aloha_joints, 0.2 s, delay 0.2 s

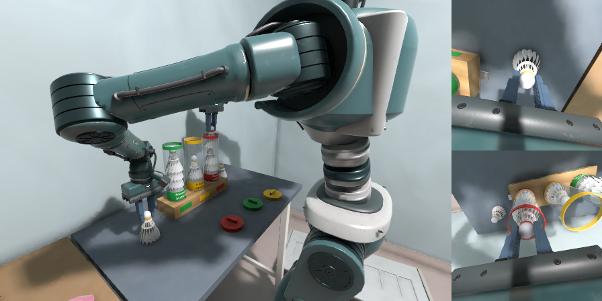R joints 84 25 -81 86 -99 94 -123, 519 -94 296, 7 1 -100, -4 100 1, 24. L joints 74 48 -106 88 -102 63 -134, 464 278 81, 0 1 -100, -1 100 1, 24. Torso joints 484. Base. Camera -77 565 461, 59 -76 -29, -79 -61 0
[1.287, 0.839, -1.841, 1.543, -1.781, 1.096, -2.345, 0.22, 1.468, 0.445, -1.410, 1.504, -1.731, 1.636, -2.139, 0.22, 0.484, 0.000, 0.000, 0.000]

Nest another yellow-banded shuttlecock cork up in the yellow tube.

[1.364, 0.887, -1.811, 1.630, -1.748, 1.188, -2.333, 0.19, 1.402, 0.403, -1.443, 1.388, -1.734, 1.594, -2.207, 0.19, 0.484, 0.000, 0.000, 0.000]
